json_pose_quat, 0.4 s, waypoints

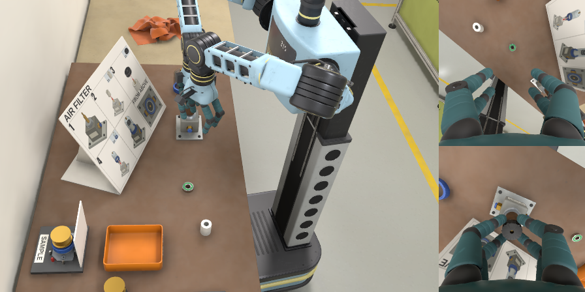R 353 -95 125, 0 0 -100, -22 98 0, 16, tips 18 -16 131, 19 16 130, -19 17 131, -19 -16 131. L 388 153 276, 0 0 -100, 57 -82 0, 60, tips 19 38 131, 19 -38 131, -19 -38 131, -19 38 131. Base. Camera 629 1024 1109, -23 -66 -72, -96 25 8
{"right": {"position": [0.353, -0.095, 0.125], "rotation": [0.000, -0.111, 0.994, -0.001], "gripper": 0.016, "thumb": [0.018, -0.016, 0.131], "index": [0.019, 0.016, 0.130], "middle": [-0.019, 0.017, 0.131], "ring": [-0.019, -0.016, 0.131]}, "left": {"position": [0.388, 0.153, 0.276], "rotation": [0.001, 0.954, 0.300, 0.000], "gripper": 0.060, "thumb": [0.019, 0.038, 0.131], "index": [0.019, -0.038, 0.131], "middle": [-0.019, -0.038, 0.131], "ring": [-0.019, 0.038, 0.131]}, "base": [0.000, 0.000, 0.000]}

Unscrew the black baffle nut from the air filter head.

{"right": {"position": [0.353, -0.095, 0.126], "rotation": [0.000, -0.521, 0.854, -0.001], "gripper": 0.000, "thumb": [0.018, -0.003, 0.125], "index": [0.019, -0.004, 0.121], "middle": [-0.019, -0.005, 0.121], "ring": [-0.019, 0.005, 0.120]}, "left": {"position": [0.388, 0.153, 0.277], "rotation": [0.000, 0.954, 0.300, 0.000], "index": [0.019, -0.038, 0.132], "middle": [-0.019, -0.038, 0.132]}}
